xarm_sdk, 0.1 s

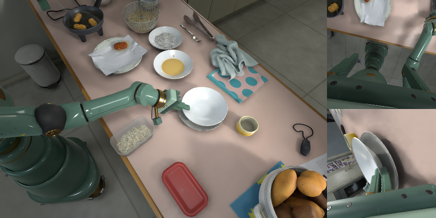R 691 -368 38, 70 -42 -58, -48 32 -82, 4. L 412 -23 423, 0 0 -100, 0 -100 0, 110. Camera 385 -633 697, 30 41 -86, 82 -58 1
right.set_servo_cartesian([690.6, -367.7, 37.6, -125.2, 1.4, -122.1])
right.set_gripper_position(29)
left.set_servo_cartesian([411.6, -23.4, 423.1, 180.0, 0.1, 0.0])
left.set_gripper_position(850)

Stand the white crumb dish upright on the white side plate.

right.set_servo_cartesian([689.7, -367.9, 34.8, -124.7, 1.5, -122.2])
right.set_gripper_position(0)
left.set_servo_cartesian([411.0, -23.6, 423.3, 180.0, 0.0, 0.1])
